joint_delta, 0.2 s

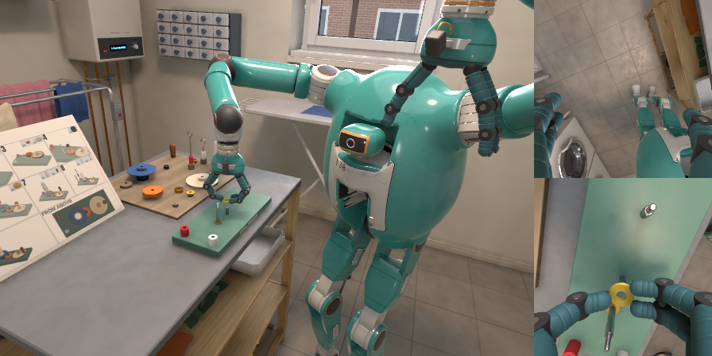R joints 87 69 -85 115 89 -74 -71, 412 -218 66, 1 0 -100, -71 70 -1, 17, tips 0 -20 130, 12 15 130, -12 14 130. L joints 116 79 -66 96 118 -115 141, 395 279 405, 0 0 -100, 0 -100 0, 126, tips 0 75 145, 12 -74 147, -12 -74 147. Torso joints 481. Base. Camera 899 482 540, -61 -67 -42, -76 65 5

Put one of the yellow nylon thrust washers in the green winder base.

R496495496502485504509485t500504498i500496498m500496498 B500500500
